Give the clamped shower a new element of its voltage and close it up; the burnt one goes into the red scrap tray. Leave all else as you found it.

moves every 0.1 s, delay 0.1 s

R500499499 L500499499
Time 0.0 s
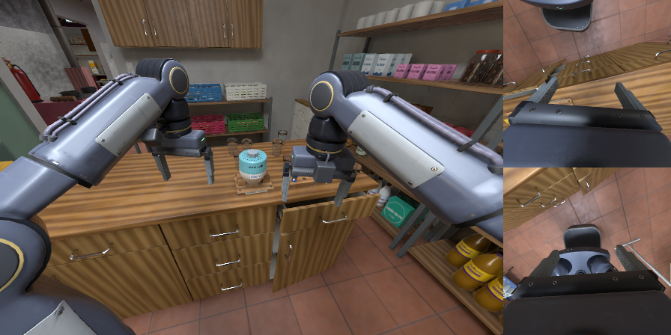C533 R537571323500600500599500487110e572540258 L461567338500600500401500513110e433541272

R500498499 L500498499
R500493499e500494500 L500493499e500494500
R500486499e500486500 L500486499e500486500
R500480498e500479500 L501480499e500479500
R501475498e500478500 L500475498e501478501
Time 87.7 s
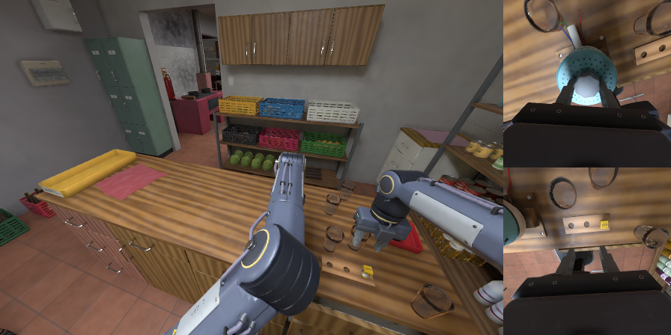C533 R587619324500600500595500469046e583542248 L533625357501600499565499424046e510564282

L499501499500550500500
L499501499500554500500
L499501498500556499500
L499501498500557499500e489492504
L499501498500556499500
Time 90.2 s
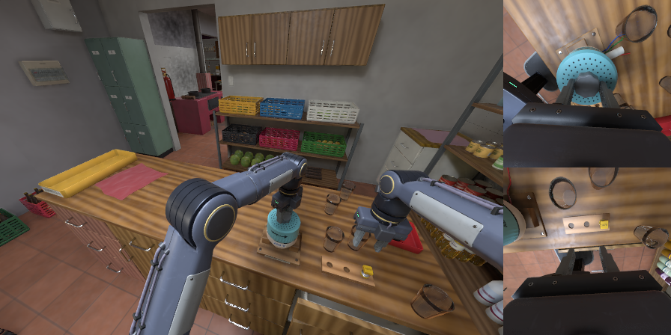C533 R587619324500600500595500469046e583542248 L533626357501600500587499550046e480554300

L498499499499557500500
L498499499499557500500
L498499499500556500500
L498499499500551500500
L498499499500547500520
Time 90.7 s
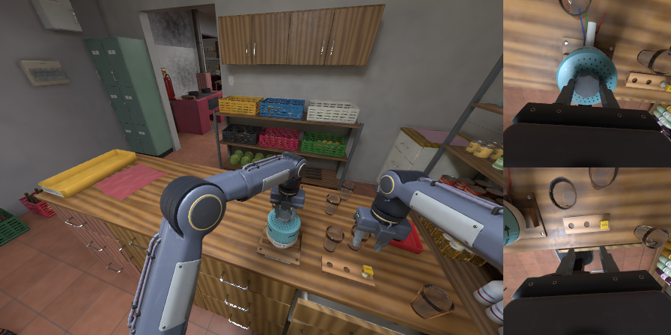C533 R587619324500600500595500469046e583542247 L533626357501600500589499455046e475556305

L499500498500531500500e492506511
L499499499500517500500e489508514
L499499499500507500500
hold
hold
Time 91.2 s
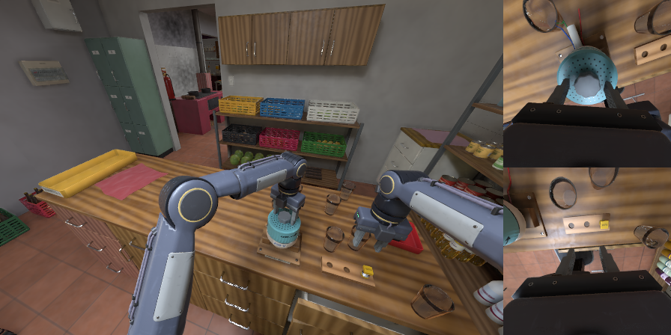C533 R587619324500600500595500469046e583542247 L533626357501600499571499430066e471558309

hold
hold
L499499499500496500500
L499499499500489500500
L499499499500475500500
L499499499500461500500
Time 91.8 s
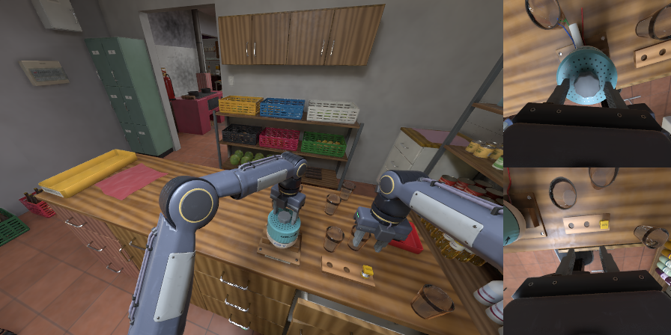C533 R587619324500600500595500469046e583542248 L533626357501600499582499443066e472558309

L499499499500451500500
L499500499500446500500
L499500499499445500500
L499499499499444501500
L499499499500444501500
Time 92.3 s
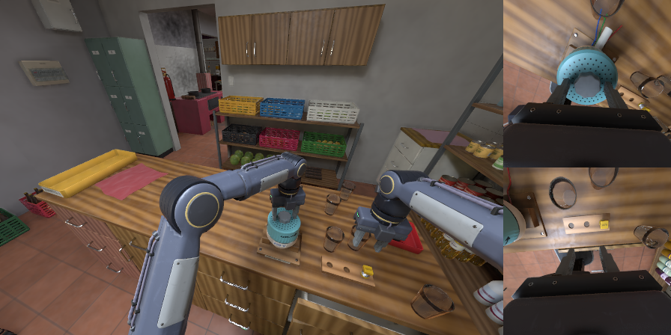C533 R587619324500600500595500469046e583542248 L533626357501600499598499521066e474556306

L499499499500443501500
L499499499500444500500
L499499499500443500500
L499499498500444500500
L499500499499445501500e513499490
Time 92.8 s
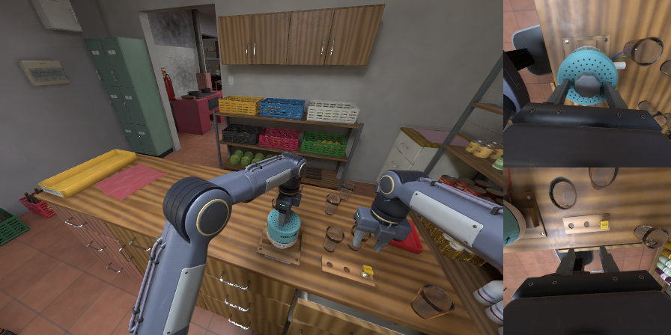C533 R587619324500600500595500469046e583542248 L533626357501600499535500594066e479554302

L499500499499444501500
R499499499 L499499499500444500500
L499499499500444500500
L498499499500444500500
L499499499499443501500
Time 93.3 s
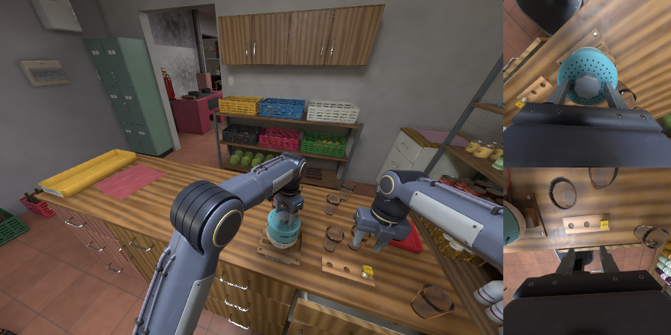C533 R587619324500600500595500469046e583542248 L533626357501600499433501574066e485554296

L499499499500444501500
L499500499500444500500
L499500499500445500500e514502491
L499499499500443500500
L499499499500444500500
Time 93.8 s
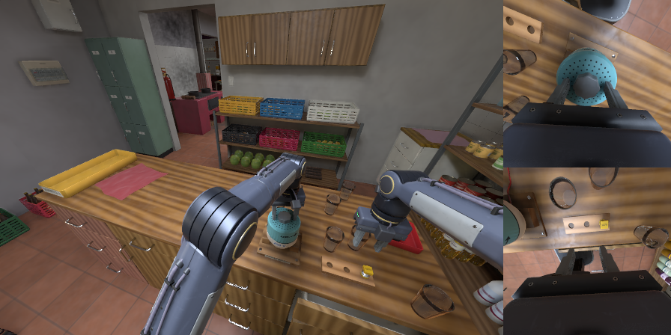C533 R587619324500600500595500469046e583542248 L533626357501600499401500484066e492554291

L499499499499444500500
L498499499499444500500
L498500500500444501500
L499500499500444501500e516507492
L499499499500443500500
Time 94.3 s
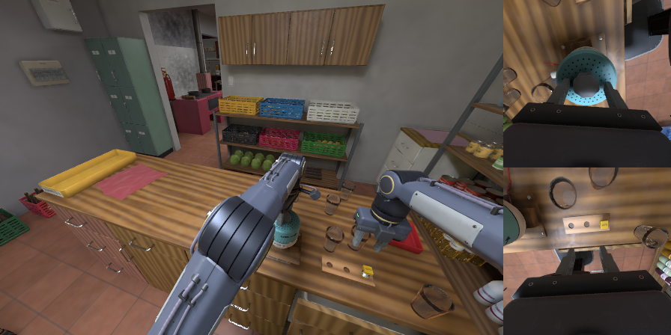C533 R587619324500600500595500469046e583542248 L532626357500600499459499409066e498556288

L499499499500444500500
L498499499500444500500
L499500499500445501500
L499499499500448500500
L500499499500455500460e513509496
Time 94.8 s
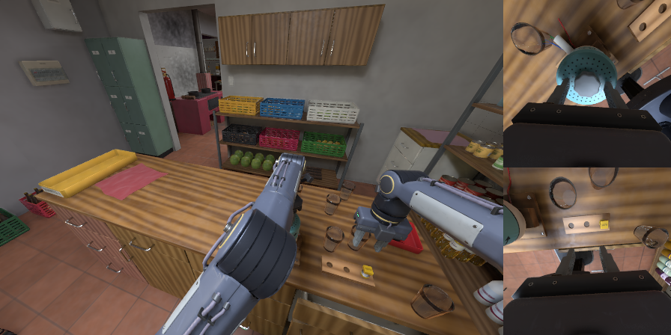C533 R587619324500600500595500469046e583542248 L533626357500600500552499415066e505559284

L499499499500468500460
L499500499500483500460
L498499499500493500500
L498499499500498500460
L499499499500500500490
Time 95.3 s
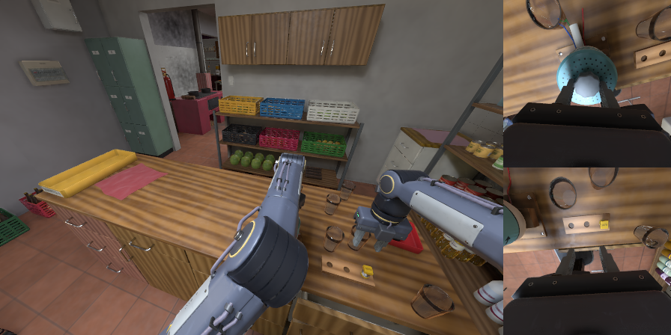C533 R587618324500600500595500469046e583542248 L533626357501600500576499435046e507561283

L499499499500500500490
L499499499500500500490
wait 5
L499499499500504500500
L499499499500511500500
L499499499500525500500
L499499499500539500500
L499499499500549499500
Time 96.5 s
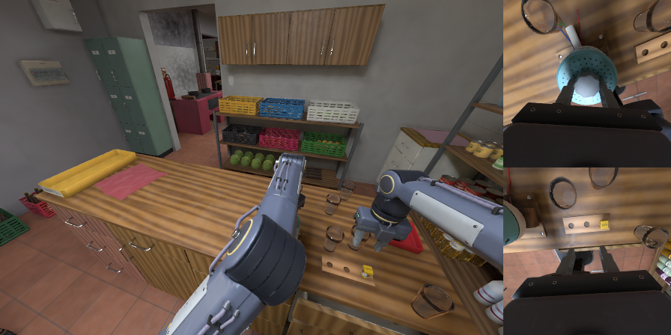C533 R587618324500600500595500469046e583542248 L533626357501600499564499423046e506560284

L499500499500554499500
L499500498500556499500e489494506
L499500498500556499500
L499500498500555499500
L499500498500556499500
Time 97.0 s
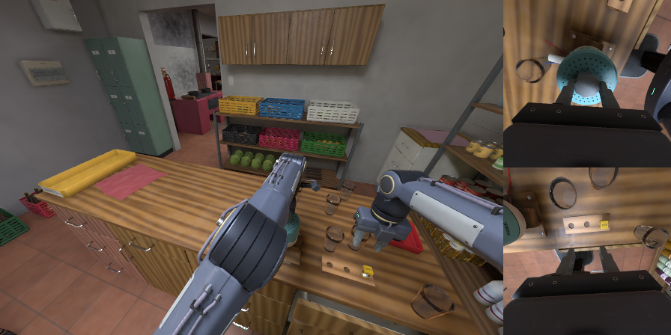C533 R587619324500600500595500469046e583542247 L532626357500600499468499405046e499557288

L499500498500557499500
L499500498500556498500
L499500497500557498500
L499500497500556498500
L499500497499556498500e489497508
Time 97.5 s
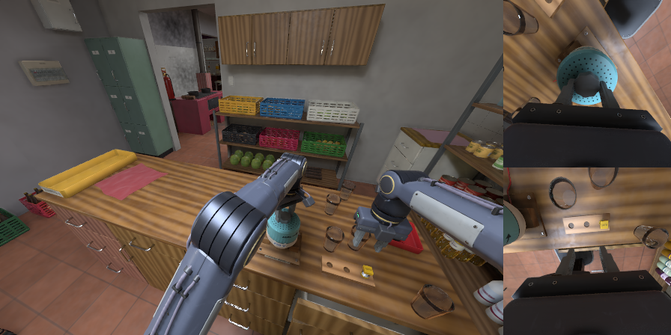C533 R587619324500600500595500469046e583542247 L532626358499600500403499476046e491554292

L499500497499556498500
L498500497499557498500
L498500497499556498500
L498500497499555498500
L498500497499555499500
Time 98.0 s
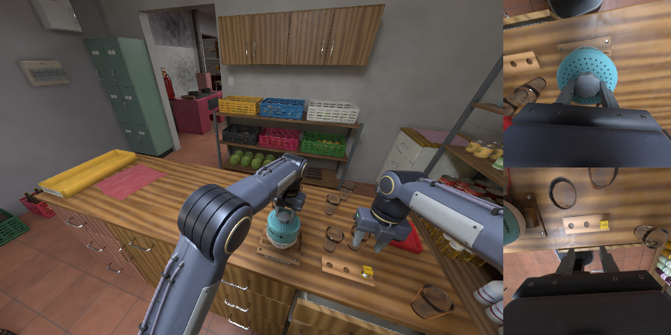C533 R587619324500600500595500469046e583542247 L533627358500600500427499568046e486554296

L498500497499556499500
L498500497499556499500
L497500498499555499500
L497500498499556499500e491503509
L497500498499557499500
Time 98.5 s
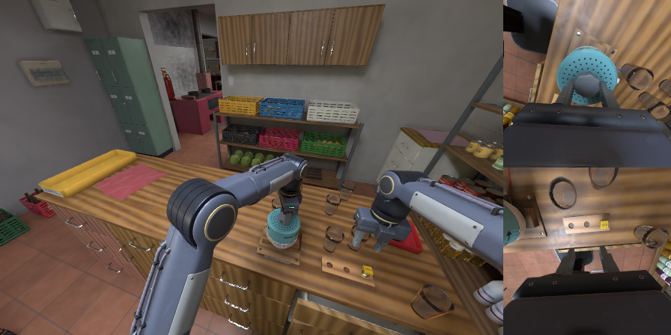C533 R587619324500600500595500469046e583542247 L533627357500600501517499599046e480554300

L497500498499556499500
L498500498499556500500
L498500498499556500500
L498500499499556500500
L498500499499556500500
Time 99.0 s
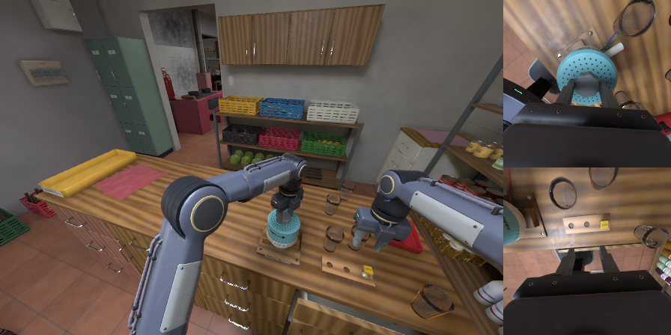C533 R587619324500600500595500469046e583542247 L533627357501600500592499540046e475556305

L498500499499556500500
L498500499499555500500
L498500499500553500500
L499500499500547500500e496504506
L499500499500533500500
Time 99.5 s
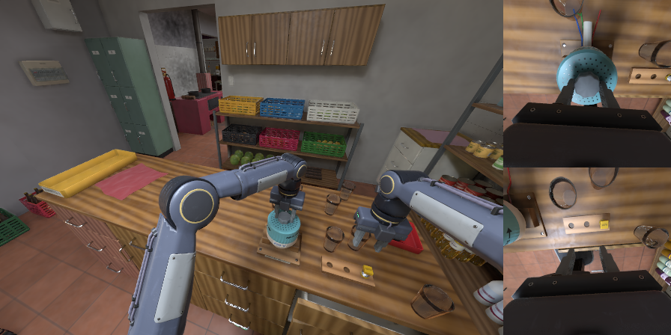C533 R587619324500600500595500469046e583542247 L533627357501600500590499456046e471558309

L499500499500521500500
L499500499500510500500
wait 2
L499500498500505499526
L499500498500502499500
hold
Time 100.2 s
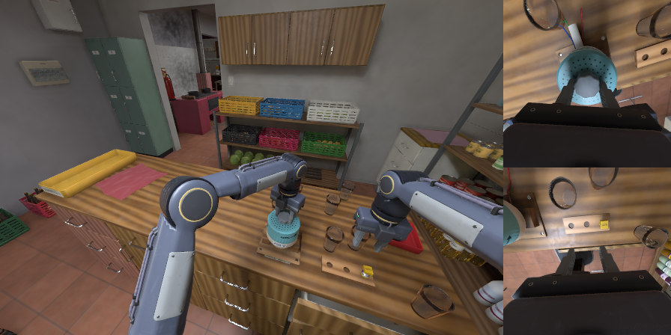C533 R587619324500600500595500469046e583542248 L533627357500600499574499433046e471558310

hold
L499497499500501500500
L499493500500500500500
L499485499500498500500
L498476499500496499500
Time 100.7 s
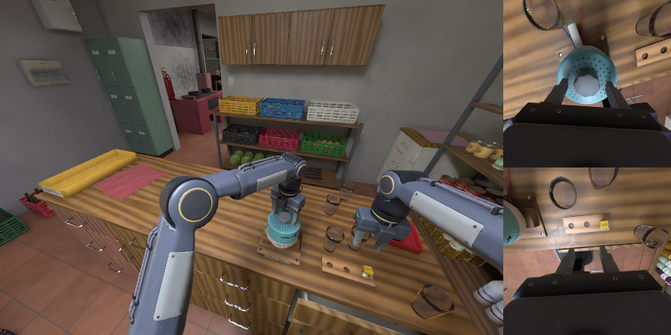C533 R587619324500600500595500469046e583542247 L533626357500600499574499433072e471558309

L492467496500494499500
L484465493500492500500
L472468489500490500500
L463475485500489500500
L464483486500490500500
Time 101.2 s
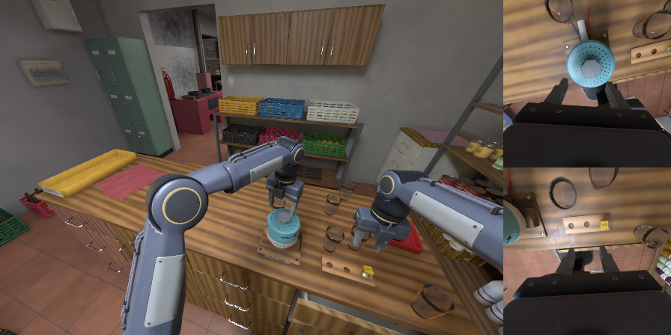C533 R587619324500600500595500469046e583542247 L525610354501600499582499443072e462551303

L471488488500492500500
L483493493500495501500
L491496496
hold
hold
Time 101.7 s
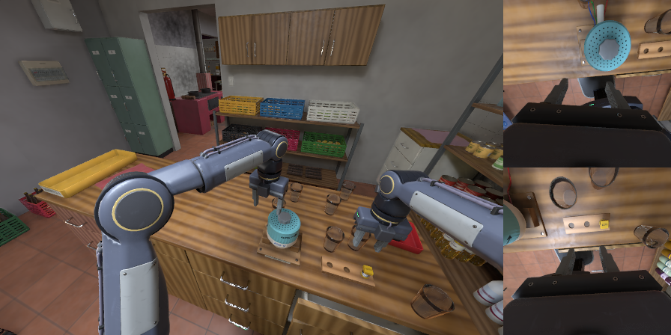C533 R587619324500600500595500469046e583542248 L515606350501600500588499452072e456548298

hold
hold
hold
hold
hold
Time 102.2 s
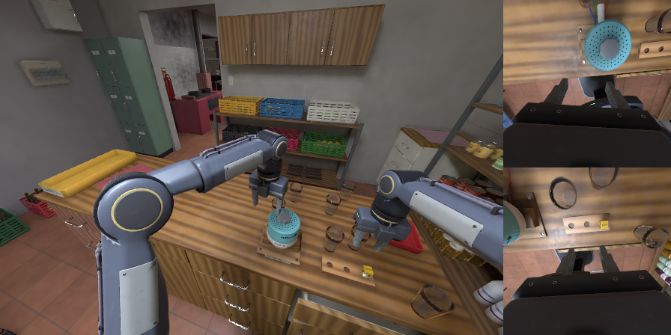C533 R587619324500600500595500469046e583542248 L515606350500600499587499452072e456548298

hold
hold
